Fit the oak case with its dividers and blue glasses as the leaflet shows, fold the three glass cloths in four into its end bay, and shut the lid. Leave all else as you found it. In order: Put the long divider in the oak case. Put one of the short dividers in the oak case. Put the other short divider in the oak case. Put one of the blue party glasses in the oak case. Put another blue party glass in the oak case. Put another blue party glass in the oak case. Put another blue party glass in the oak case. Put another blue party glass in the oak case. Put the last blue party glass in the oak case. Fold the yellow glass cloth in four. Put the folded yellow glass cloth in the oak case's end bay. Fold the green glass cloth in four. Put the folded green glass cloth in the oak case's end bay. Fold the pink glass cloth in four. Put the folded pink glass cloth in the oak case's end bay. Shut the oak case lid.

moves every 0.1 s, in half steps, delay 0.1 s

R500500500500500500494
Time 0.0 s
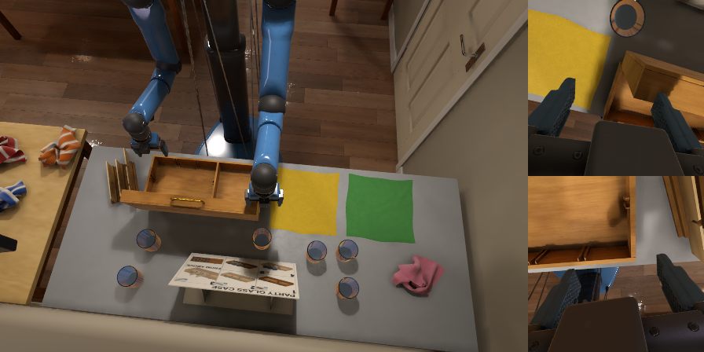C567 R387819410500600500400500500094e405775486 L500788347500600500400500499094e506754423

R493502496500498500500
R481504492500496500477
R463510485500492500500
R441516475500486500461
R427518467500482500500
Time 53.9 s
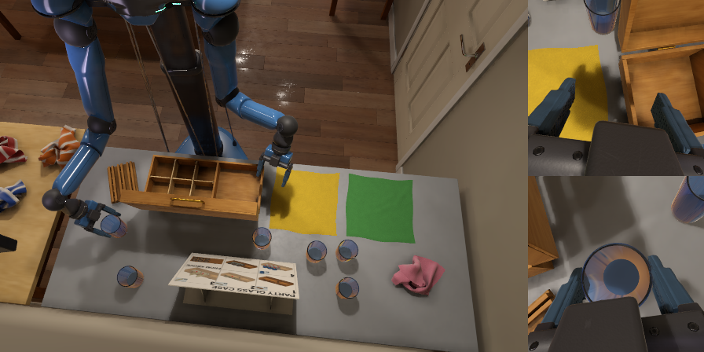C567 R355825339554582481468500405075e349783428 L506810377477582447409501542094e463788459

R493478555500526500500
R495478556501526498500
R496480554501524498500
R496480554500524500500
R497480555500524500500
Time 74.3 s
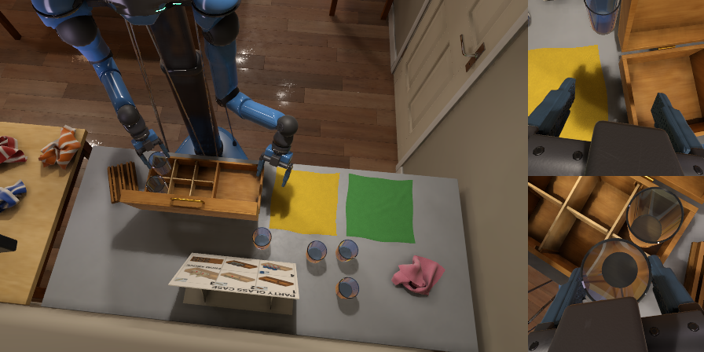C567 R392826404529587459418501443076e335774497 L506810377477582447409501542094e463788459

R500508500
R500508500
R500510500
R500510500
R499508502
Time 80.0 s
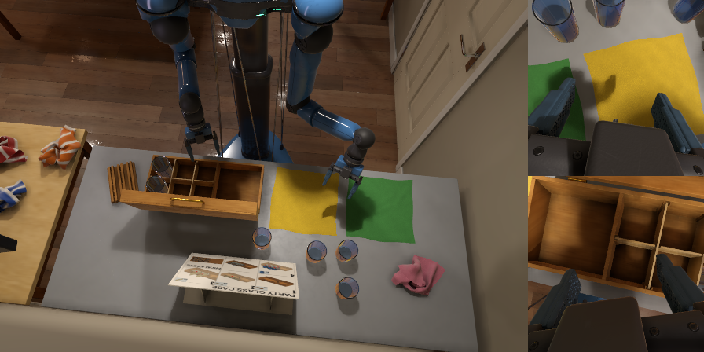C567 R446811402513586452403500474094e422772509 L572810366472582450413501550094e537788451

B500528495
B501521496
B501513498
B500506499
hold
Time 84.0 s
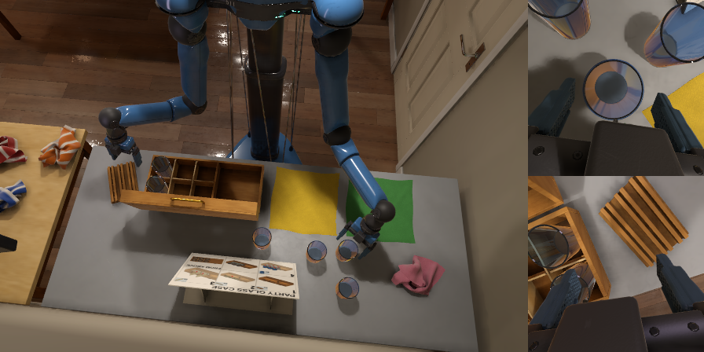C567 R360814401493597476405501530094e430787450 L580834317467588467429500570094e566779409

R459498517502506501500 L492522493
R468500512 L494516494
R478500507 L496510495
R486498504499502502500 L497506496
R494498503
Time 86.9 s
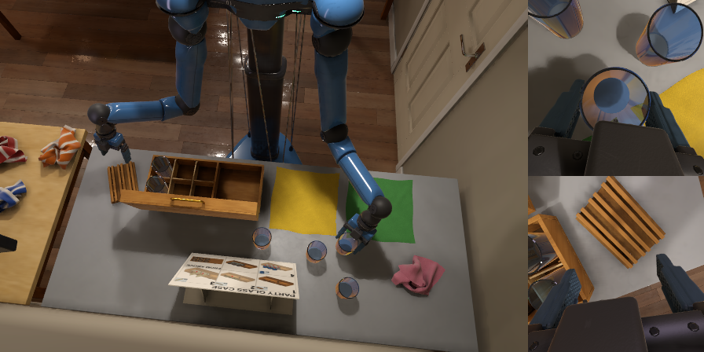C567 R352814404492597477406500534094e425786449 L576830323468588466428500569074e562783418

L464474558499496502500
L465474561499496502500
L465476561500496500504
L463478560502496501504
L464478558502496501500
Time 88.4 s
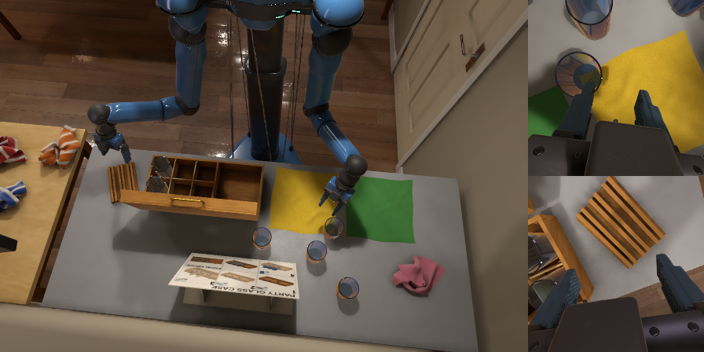C567 R352814404492597477406500534094e425786449 L560819351471588464423501563049e550788445

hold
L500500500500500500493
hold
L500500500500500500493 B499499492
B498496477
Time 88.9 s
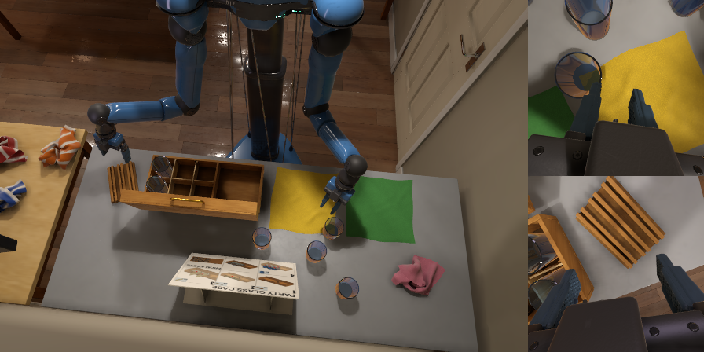C567 R352814404492597477406500534094e424786449 L559819351471588464423500564029e550788444

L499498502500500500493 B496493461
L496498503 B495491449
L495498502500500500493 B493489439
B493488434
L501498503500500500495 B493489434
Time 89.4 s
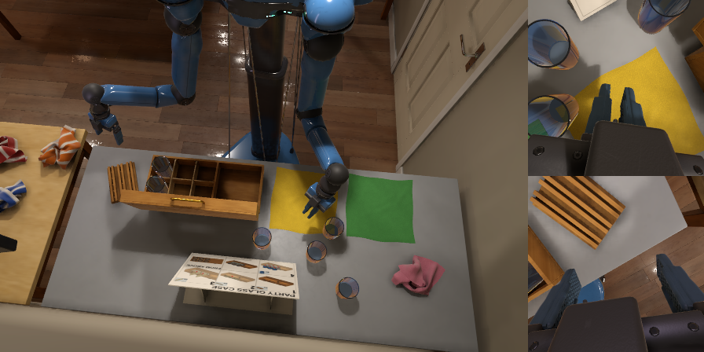C567 R338814435488597479414500550094e417786468 L532819345464588470436500576014e539788438

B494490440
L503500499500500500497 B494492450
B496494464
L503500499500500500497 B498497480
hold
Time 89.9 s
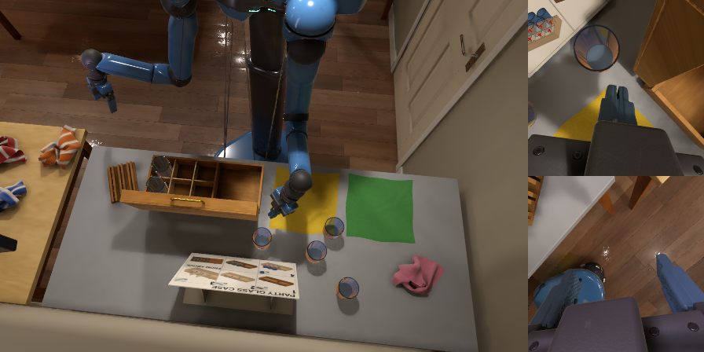C567 R330814469484597481424500566094e414786485 L504819345460588477451500587000e529788435

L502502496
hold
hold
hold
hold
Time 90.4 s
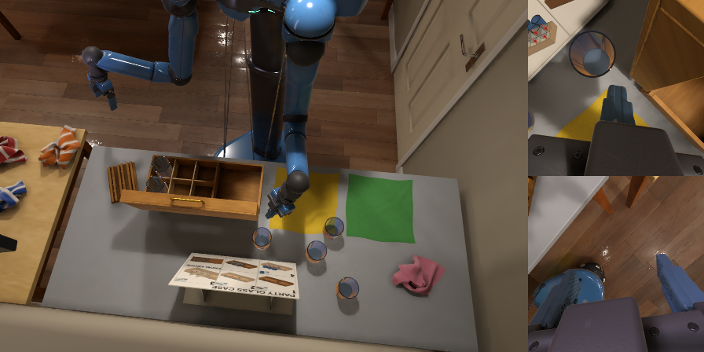C567 R330814469484597482425500566094e414786485 L504819344459589477451500587000e529788435

L501500498500502500510
L505500496500504500500
L509500491501508498500
L513500489501512498524
L517502486501518498500
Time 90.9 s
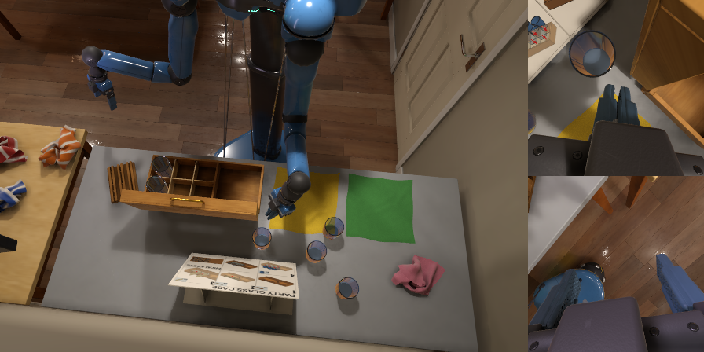C567 R330814469484597482425500566094e414786485 L505819343459589479455500589017e529788432

L520502484502522496516
L525500479502524496500
L524502477502526496517
L518506475500526496500
L509506475500526496516
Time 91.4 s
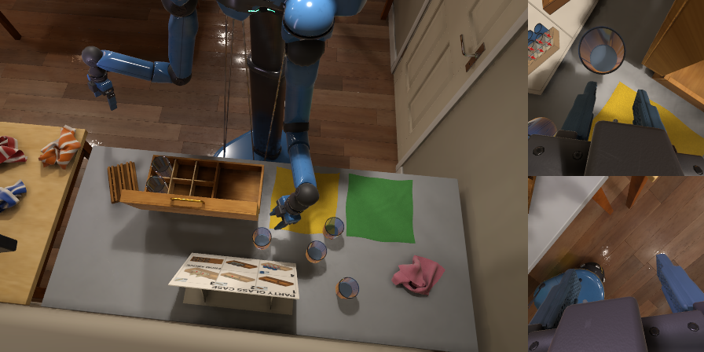C567 R330814469484597482425500566094e414786485 L511820337458590490476500597055e530787420

L494510477500526496500
L479514475501526494515
L472516476501526494500
L472516476500526496509
L473520479499522497500
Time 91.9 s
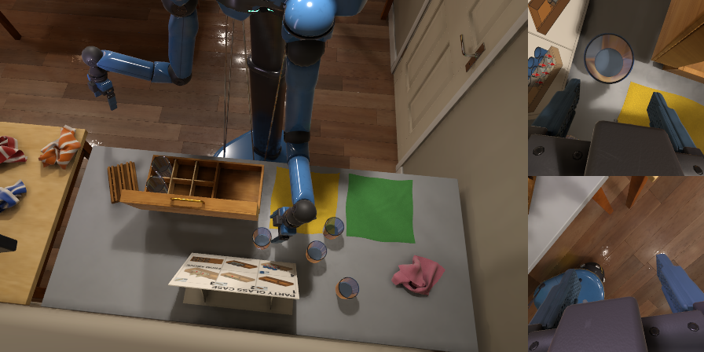C567 R330814469484597482425500566094e414786485 L507823331461592501501500600089e529784408

L473526483499516497500
L474536493499508497500
L475542500
L478542504
L478538502
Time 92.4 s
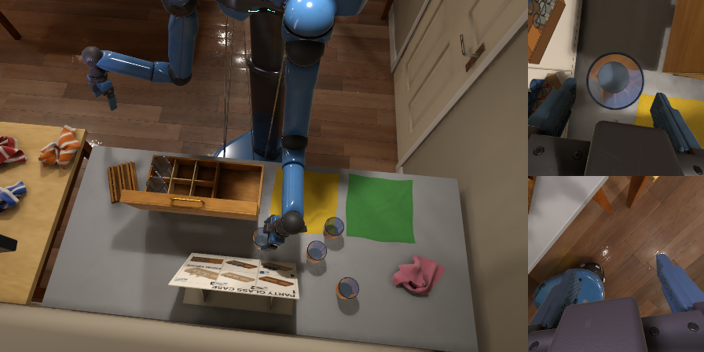C567 R330814469484597482425500566094e414786485 L500833328463593504512500599092e527783406

L481530501
L486524501
L491516500
L496508500
L497502501
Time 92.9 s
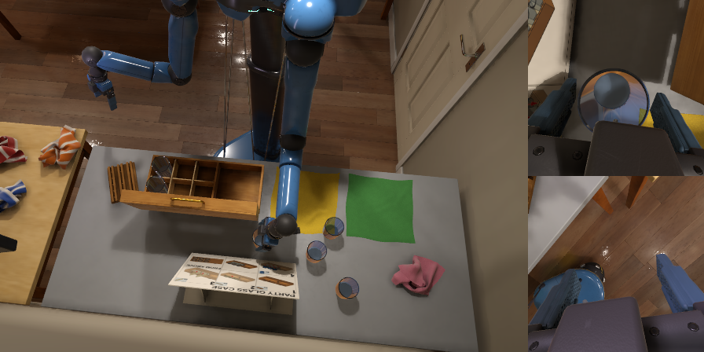C567 R330814469484597482425500566094e414786485 L496840328463593504511500599092e526783406

hold
hold
hold
L500500500500500500460
L500500500500500500460
L500500500500500500460
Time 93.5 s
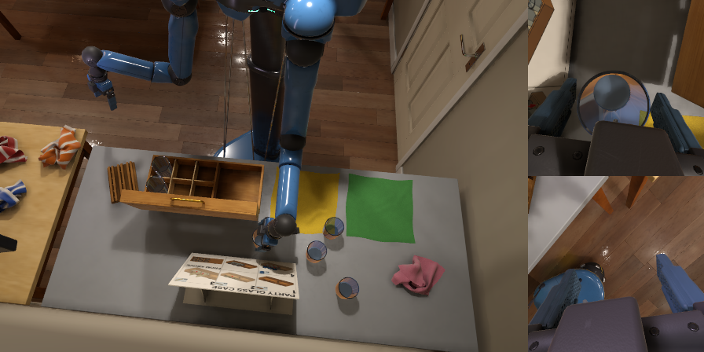C567 R330814469484597482425500566094e414786485 L495840328463593504511500599082e526783406

L502498501500500500460
L502500501500500500490
L500500500500500500490
L500500500500500500490
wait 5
L503496499
L504492497
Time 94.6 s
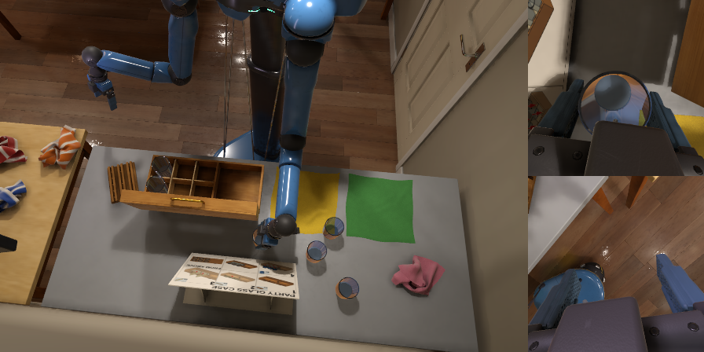C567 R330814469484597482425500566094e414786485 L496840328463593504511500599075e526783406

L507484499
L513480500
L523482503500496500500
L533484506500494500500
L544488508500492500500
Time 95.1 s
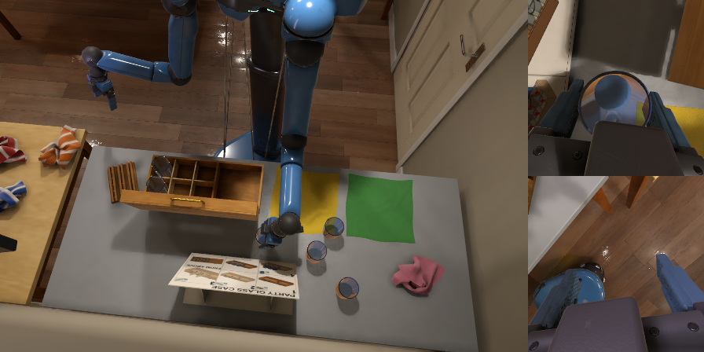C567 R330814469484597482425500566094e414786485 L501836329463593503509500600075e527783407

L550492509500492500500
L551496511500492500500
L549494510500490500500
L541494517500488500500
L533492527500488500500
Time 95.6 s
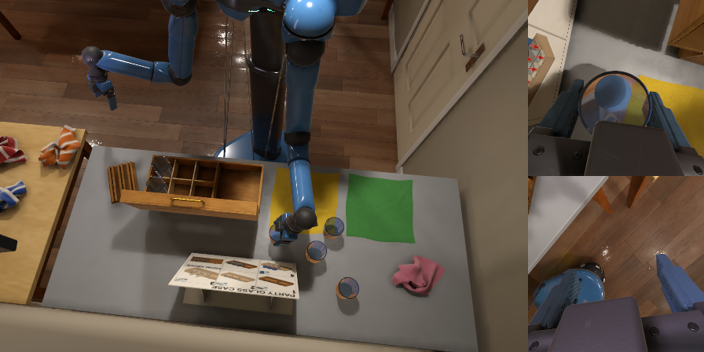C567 R330814469484597482425500566094e414786485 L514835332462593500499500600075e531785412

L523492537500486500500
L514492546500482500500
L507494549500482500500
L507494549500482500500
L509492550500482500500
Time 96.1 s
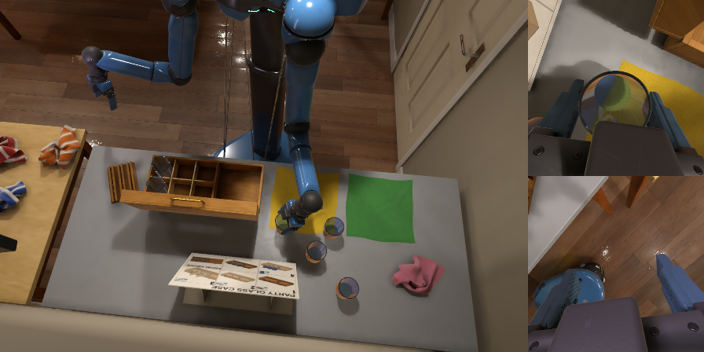C567 R330814469484597482425500566094e414786485 L518833344463593493484501599075e530788427

L510492549500482500500
L508494545502482501500
L507494542502484501500
L506494535500488500500
L504496527500492500500
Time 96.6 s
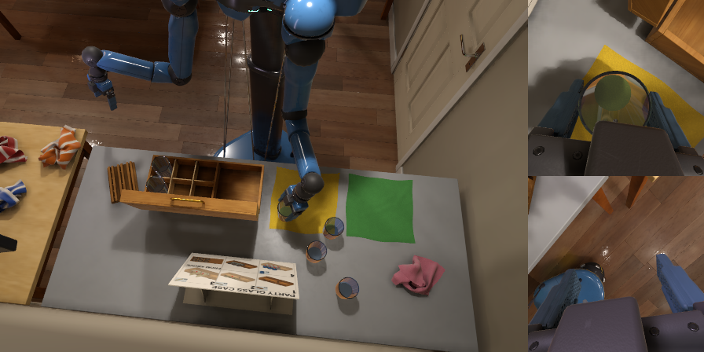C567 R330814469484597482425500566094e414786485 L520831356464593488468500595075e528788441

L502498517500494500500
L501498510500496500500
L502498505
hold
hold
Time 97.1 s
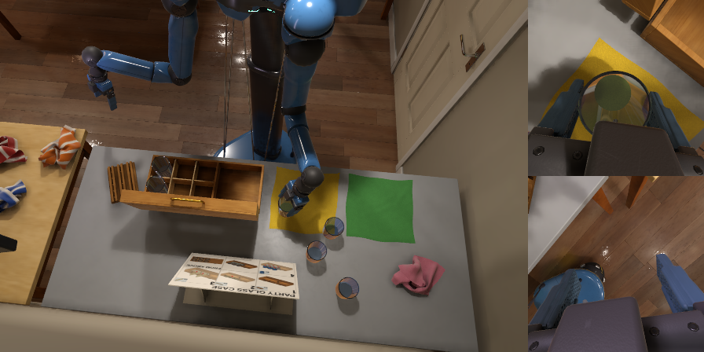C567 R330814469484597482425500566094e414786485 L521831358465593487465500594075e528788444

L499496502
L496494503
L493490505
L490484510500498500500
L486478513
L483474514500498500500
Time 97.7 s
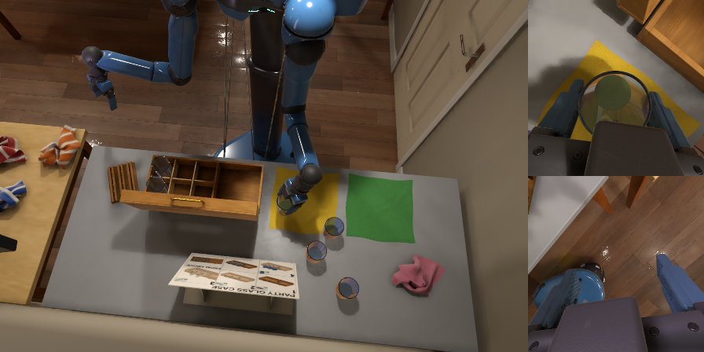C567 R330814469484597482425500566094e414786485 L518828360465593486465500594075e528788446

L479470518
L475466521500498500500
L470464522499496502500
L462468525501494503500
L450478525502494501500
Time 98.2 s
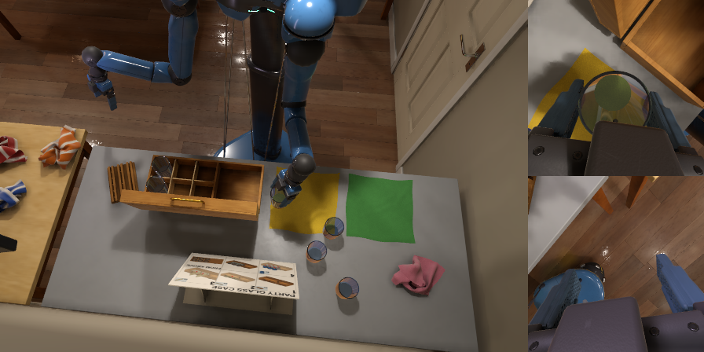C567 R330814469484597482425500566094e414786485 L510819366465593485461500592075e529787452

L439486524500492500500
L435490524499492502500
L435490524499492502500
L435492524499492502500
L434492521499490502500
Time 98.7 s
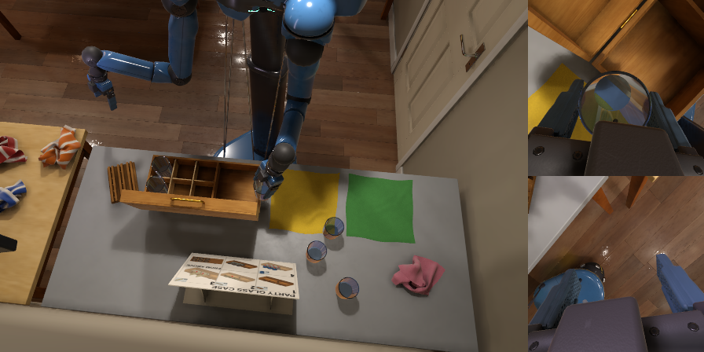C567 R330814469484597482425500566094e414786485 L493817373467593482454501589075e535786456

L431496518502488501500
L431498515502488501500
L430498512499486502500
L430498512499486502500
L430498512500488500500
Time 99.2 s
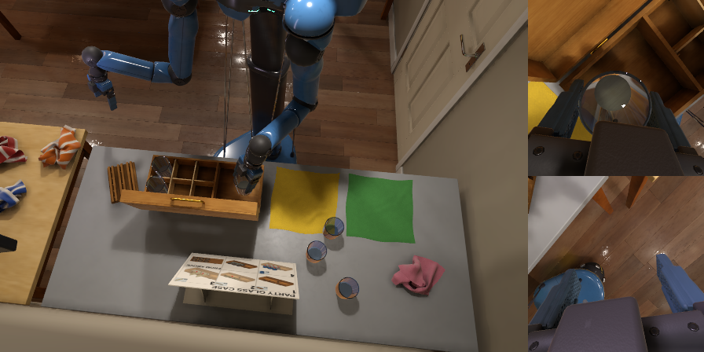C567 R330814469484597482425500566094e414786485 L474817377469593478443500582075e540787449

L431498510502488501500
L430498508501492503500
L431498506499496502500
L429498505500498500500
L427498504502498501500
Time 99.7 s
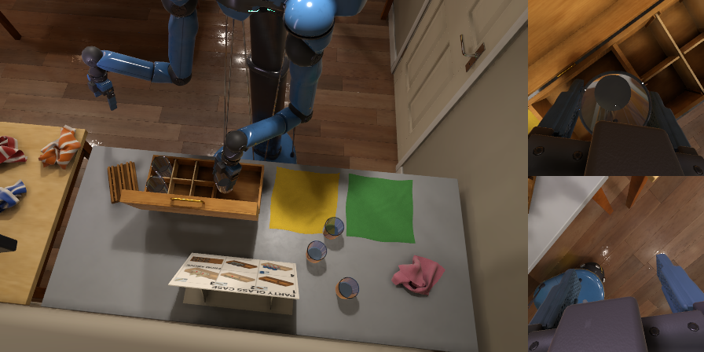C567 R330814469484597482425500566094e414786485 L454817379471593476437500578075e532788439

L430498503
L430498503500498500500
L430498503
L429498505
L430498503499498502500
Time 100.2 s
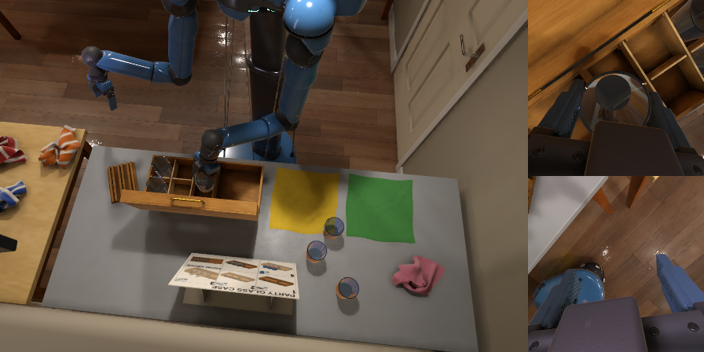C567 R330814469484597482425500566094e414786485 L435817380472593476436500577075e518787431

L429500501
L433500498
L439498495
L447498492
L455500491
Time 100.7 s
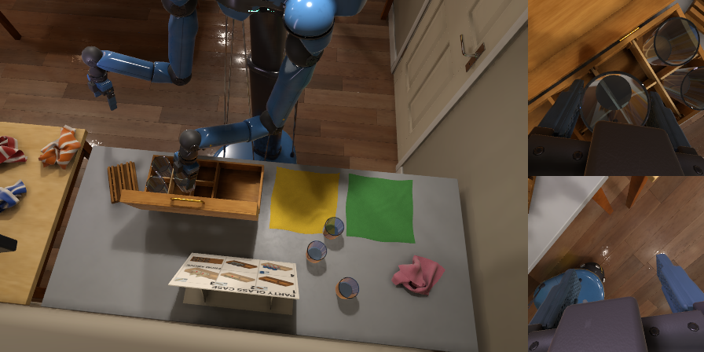C567 R330814469484597482425500566094e414786485 L417817379472593475435500576075e504784425

L464504494
L475506496
L488510498
L493510501
L497508501
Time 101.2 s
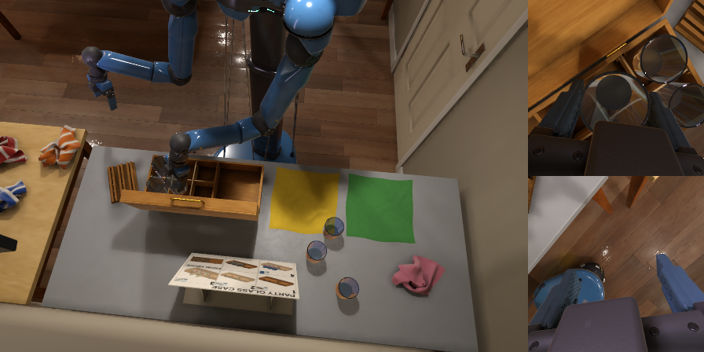C567 R330814469484597482425500566094e414786485 L411820378471593475435500576075e500782424

L500504500
L500502500
hold
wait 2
L502500501
L502502501
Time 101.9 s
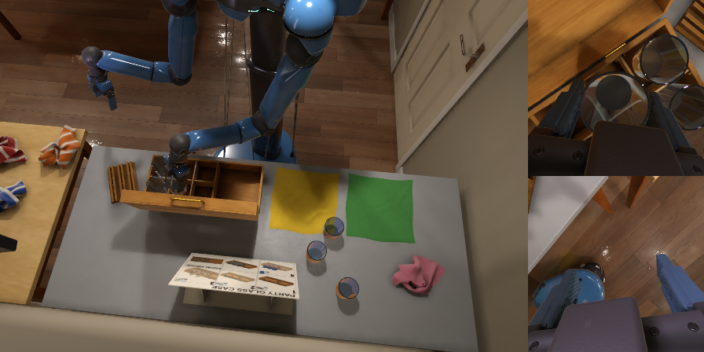C567 R330814469484597482425500566094e414786485 L410821378471593475435500576075e500782424

L500504500
L500508500
L502508501
L502510501
L500510500
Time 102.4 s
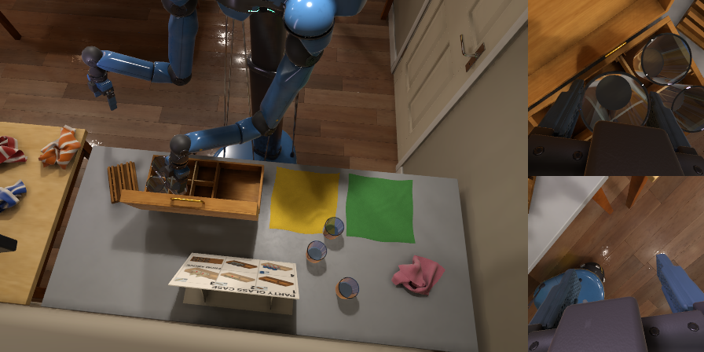C567 R330814469484597482425500566094e414786485 L410823378471593475435500576075e500782424

L502508501
L502508501
L502510501
L500510500
L500508500
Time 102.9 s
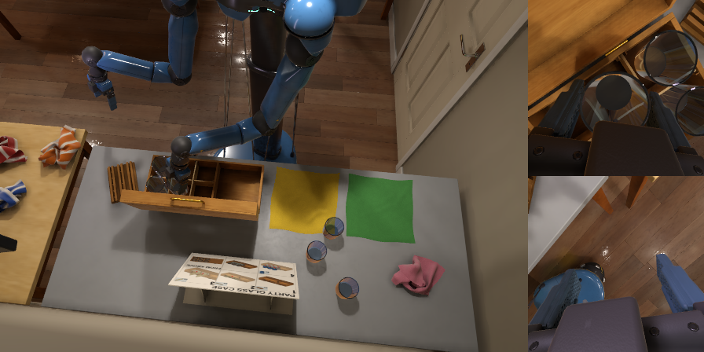C567 R330814469484597482425500566094e414786485 L411827378471593476435500576075e501783424

L500508500
L502510501
L502510501
L500508500
L500508500
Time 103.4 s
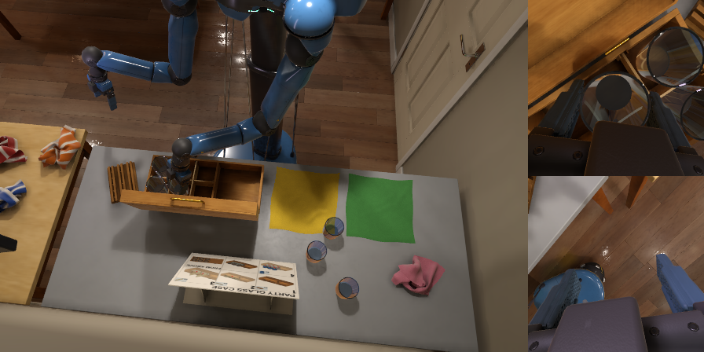C567 R330814469484597482425500566094e414786485 L411830378471593475435500576075e501783424

L500508500
L502510501
L502508501
L500508500
L500508500
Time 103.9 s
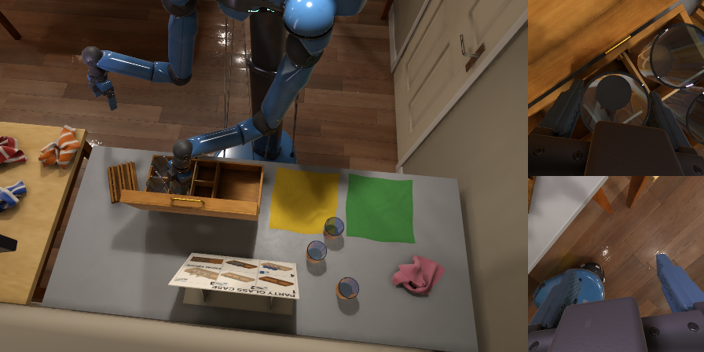C567 R330814469484597482425500566094e414786485 L411833378471593475435500576075e501783424

L502510501
L502510501
L500508500
L500508500
L500508500
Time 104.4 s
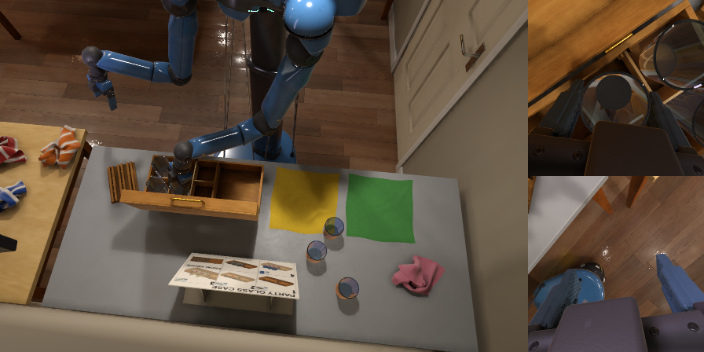C567 R330814469484597482425500566094e414786485 L411836378471593475435500576075e501783424

L502506501
hold
hold
L500498500500500500500
hold
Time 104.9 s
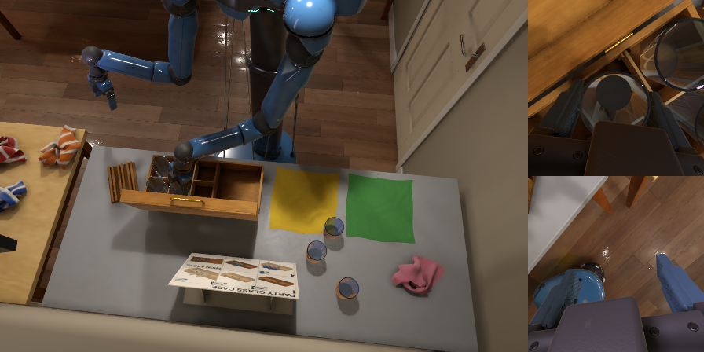C567 R330814469484597482425500566094e414786485 L411836378471592475435501576075e501783424

hold
hold
hold
L500500500500500500512
hold
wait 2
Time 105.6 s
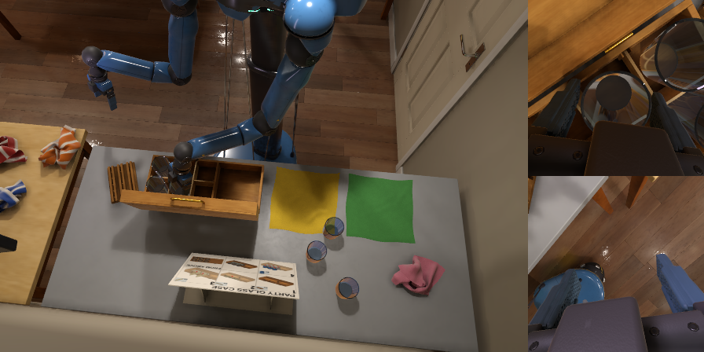C567 R330814469484597482425500566094e414786485 L411836378471593475435501576087e501783424

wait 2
L502498501
L504496502502500501500
L504488505
L506480506
L508470507
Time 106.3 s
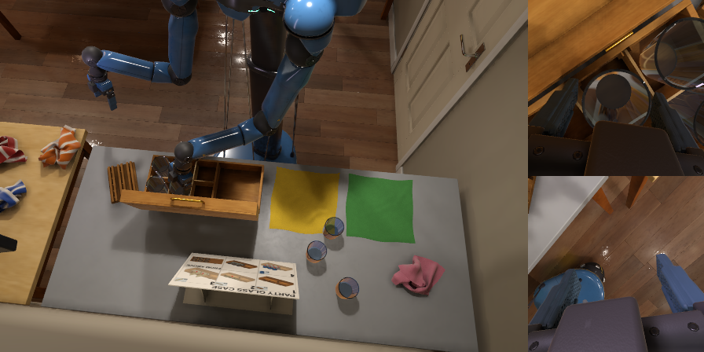C567 R330814469484597482425500566094e414786485 L411835379471593476435500576087e502783425

L511464508
L516460509501500498500
L525460509
L544470508501500498500
L563484505502500496503
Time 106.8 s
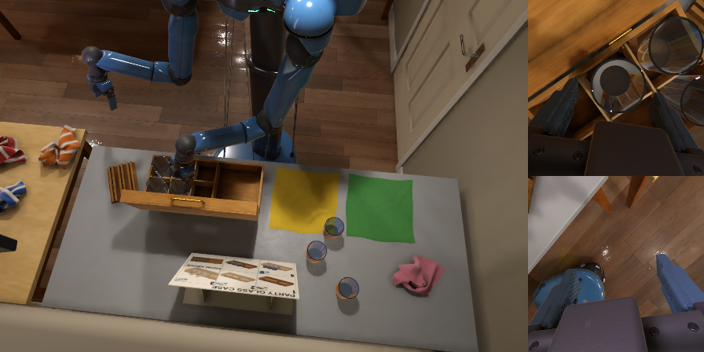C567 R330814469484597482425500566094e414786485 L416824381471593476435500576087e507785426

L578492503502500496500
L585494503502500496505
L589494503505498496500
L591492504505498496507
L590494501503500495500
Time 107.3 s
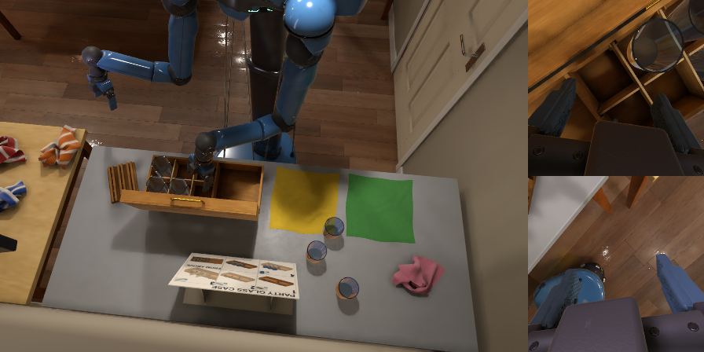C567 R330814469484597482425500566094e414786485 L439822382474594479435499576094e523788433

L590496498503498495500
L590498494502496496500
L590500489502496496500
L591502488502496496500
L591502488502494496500
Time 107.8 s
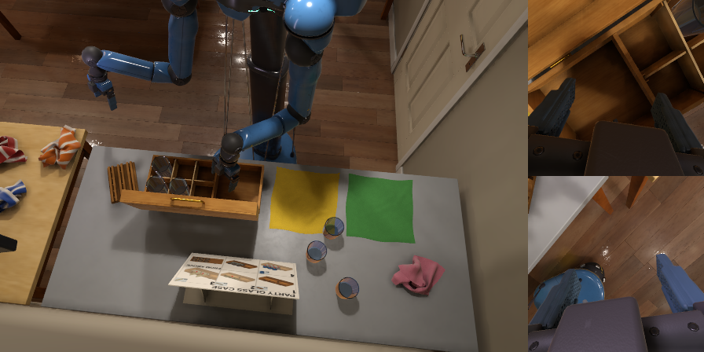C567 R330814469484597482425500566094e414786485 L463821380478596481434500575094e536788442

L589500487502494496500
L589500487502496496500
L591502488502496496500
L589502487502494496500
L588500484502492496500
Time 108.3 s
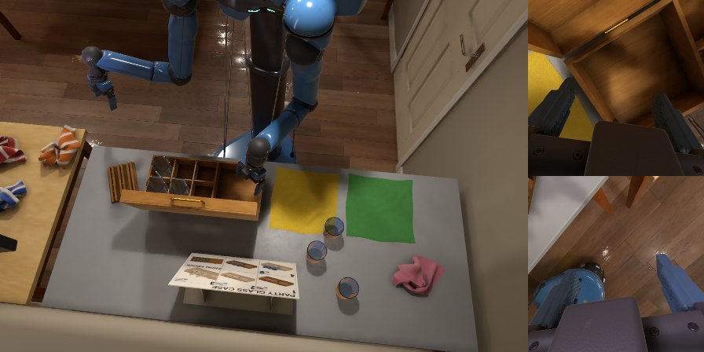C567 R330814469484597482425500566094e414786485 L488821376480596482430499572094e539786454

L589500478502490496500
L588500472502488496500
L585500469502486496500
L586502467502486496500
L586502467502486496500
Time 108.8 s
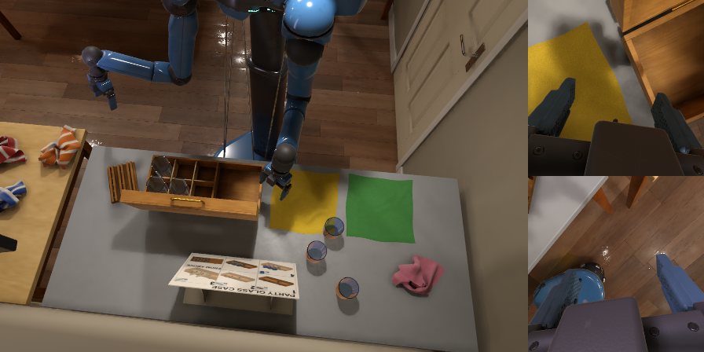C567 R330814469484597482425500566094e414786485 L512821370484597482423499564094e531786456

L587500465500484496500
L586500467502484496500
L586502467502486496500
L587502465502486496500
L584502461502488496500
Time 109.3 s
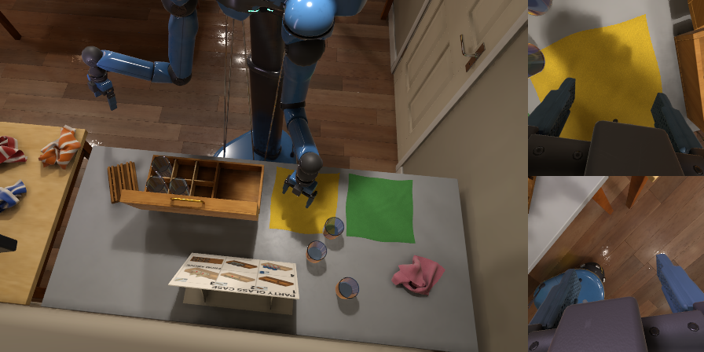C567 R330814469484597482425500566094e414786485 L535822361488598482415499553094e527788445

L583502456501490498500
L580504452501490498500
L578504451501490498500
L577504450499492497500
L573506453499494497500
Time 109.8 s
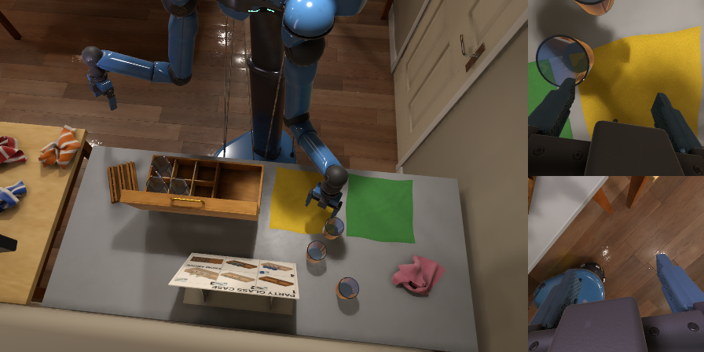C567 R330814469484597482425500566094e414786485 L557823348490598482411499545094e533788428

L558516461501494498500
L540528467
L520540479498498499500
L503548486
L496546491
